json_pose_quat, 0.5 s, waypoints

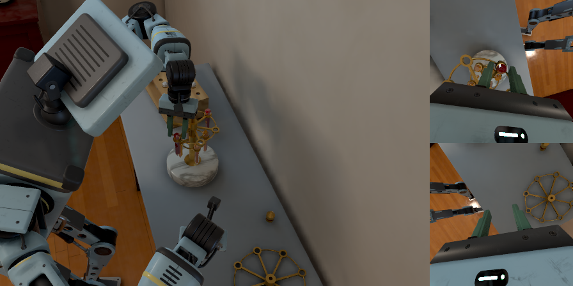R 478 -169 220, 1 43 -90, 100 -3 -1, 46. L 376 201 230, -4 -26 -96, -99 17 0, 33. Base. Camera 481 -730 1220, 1 67 -74, 100 3 5
{"right": {"position": [0.478, -0.169, 0.220], "rotation": [0.155, -0.700, -0.680, -0.154], "gripper": 0.046}, "left": {"position": [0.376, 0.201, 0.230], "rotation": [0.101, 0.640, -0.757, 0.088], "gripper": 0.033}, "base": [0.000, 0.000, 0.000]}

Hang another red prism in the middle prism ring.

{"left": {"position": [0.374, 0.217, 0.252], "rotation": [0.099, 0.656, -0.743, 0.090], "gripper": 0.035}}
